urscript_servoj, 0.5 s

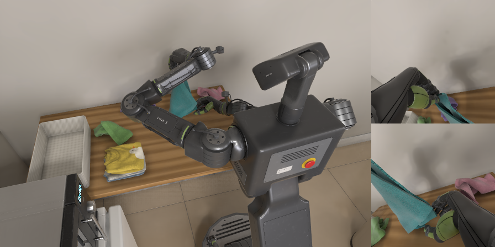R joints 39 16 -66 108 -1 -51 121, 475 139 994, 18 89 -42, 98 -20 0, 35, tips 15 22 124, 21 72 126, 4 72 125, -12 72 121, -27 75 109. L joints 92 42 -64 123 39 -114 77, 503 199 1224, 40 15 -91, -85 -32 -42, 0, tips 13 -37 126, 21 -51 126, 4 -51 126, -12 -47 122, -28 -49 109. Torso joints 468. Base. Camera -444 442 1863, 68 -19 -71, -29 -95 -3
servoj([0.6893, 0.2816, -1.1537, 1.8910, -0.0208, -0.8824, 2.1080]) # right
rq_move(162) # right
set_thumb([0.015, 0.022, 0.124]) # right
set_index([0.021, 0.072, 0.126]) # right
set_middle([0.004, 0.072, 0.125]) # right
set_ring([-0.012, 0.072, 0.121]) # right
set_little([-0.027, 0.075, 0.109]) # right
servoj([1.6025, 0.7249, -1.1091, 2.1532, 0.6821, -1.9877, 1.3436]) # left
rq_move(255) # left
set_thumb([0.013, -0.037, 0.126]) # left
set_index([0.021, -0.051, 0.126]) # left
set_middle([0.004, -0.051, 0.126]) # left
set_ring([-0.012, -0.047, 0.122]) # left
set_little([-0.028, -0.049, 0.109]) # left
set_torso([0.468])
set_base([0.000, 0.000, 0.0000])

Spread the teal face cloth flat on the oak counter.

rq_move(161) # right
set_ring([-0.013, 0.072, 0.121]) # right
set_thumb([0.017, -0.065, 0.115]) # left
set_index([0.020, -0.039, 0.120]) # left
set_middle([0.005, -0.044, 0.122]) # left
set_ring([-0.012, -0.048, 0.122]) # left
set_little([-0.027, -0.049, 0.109]) # left
set_base([0.000, 0.000, 0.0001])
